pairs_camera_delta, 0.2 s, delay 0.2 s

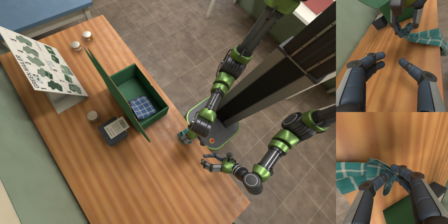R 84 163 888, -48 54 69, -64 32 -70, 0, tips 0 -5 147, 12 5 148, -12 5 148. L 196 251 829, -91 -15 39, 41 -41 81, 29, tips 0 24 145, 12 -23 147, -12 -23 147. Base. Camera 934, 12 -32 -94

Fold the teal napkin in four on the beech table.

R: position x=+0 y=+0 z=+0 grip=+1 thumb thumb_x=+0 thumb_y=+12 thumb_z=-6 index index_x=+0 index_y=-11 index_z=-5 middle middle_x=+0 middle_y=-10 middle_z=-4 | L: position x=+0 y=-20 z=+20 rotation rx=+14.2 ry=-4.9 rz=-6.2 grip=-1 thumb thumb_x=+0 thumb_y=+0 thumb_z=+0 index index_x=+0 index_y=+0 index_z=+0 middle middle_x=+0 middle_y=+0 middle_z=+0
